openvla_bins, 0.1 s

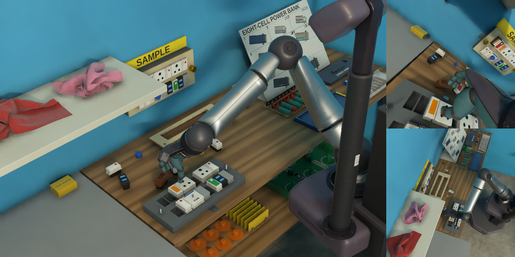R -64 139 1670, 1 79 61, -63 -47 62, 56, tips 14 11 124, 24 82 125, 7 82 125, -10 41 59, -22 40 53. Base. Camera 1148, -5 -82 -57

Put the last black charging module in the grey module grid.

108 125 135 136 134 137 151 128 128 128 128 128 128 128 128 128 128 128 130 128 128 128 128 128 128
